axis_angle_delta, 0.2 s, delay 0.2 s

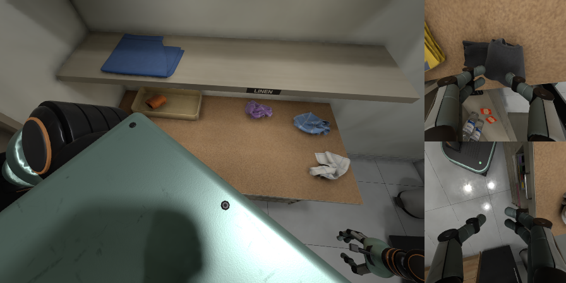R 339 -343 988, 4 10 -99, 91 41 7, 32, tips 0 -25 145, 12 24 147, -12 24 146. L 151 410 890, -12 22 -97, 22 -95 -24, 34, tips 0 26 145, 12 -25 146, -12 -26 146. Base. Head 40 62. Camera 99 40 1633, 36 30 -88, 64 -77 0

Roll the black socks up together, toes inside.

right position: 0.1 0.1 0.0; rotation: -0.11 0.99 0.00 0.1; gripper: 3.2; thumb: 0.0 0.0 0.0; index: 0.0 0.0 0.0; middle: 0.0 0.1 0.0
left position: 0.1 0.1 0.0; rotation: 0.34 0.23 -0.91 0.2; gripper: 3.4; thumb: 0.0 0.0 0.0; index: 0.0 0.0 0.0; middle: 0.0 0.0 0.0
base: 0.0 0.0 0.0
